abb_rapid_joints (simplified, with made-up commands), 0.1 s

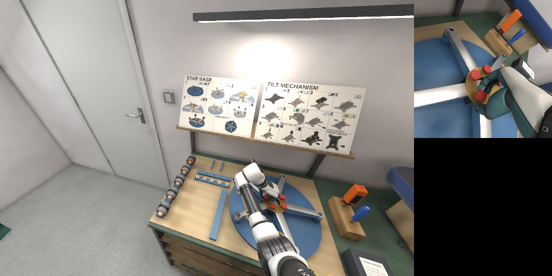R joints 23 11 67 -26 -98 101, 447 -428 114, 0 0 -100, -31 -95 0, 27, tips 15 26 124, 24 68 125, 6 68 125, -10 43 56, -22 42 51. Torso joints 437. Base. Head -13 35. Camera 79 -23 817, 80 -18 -58, -22 -98 0
MoveAbsJ [23.4,11.0,66.6,-26.1,-98.4,100.7], v10, fine, tool0;
g_MoveTo 26.8;
Set_thumb [15.5,26.3,124.5];
Set_index [23.8,67.7,125.2];
Set_middle [5.7,68.5,125.3];
Set_ring [-10.0,42.7,55.9];
Set_little [-21.8,41.8,51.1];
Set_torso [436.8];
Set_base [0.0,0.0,0.0];
Set_head [-12.7,35.2];

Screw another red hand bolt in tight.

MoveAbsJ [13.8,13.1,79.7,-23.5,-86.2,79.2], v600, fine, tool0;
g_MoveTo 26.9;
Set_thumb [15.5,25.3,124.5];
Set_index [23.7,67.8,125.1];
Set_middle [5.7,67.2,125.3];
Set_ring [-10.0,41.7,57.9];
Set_little [-21.3,41.0,51.3];
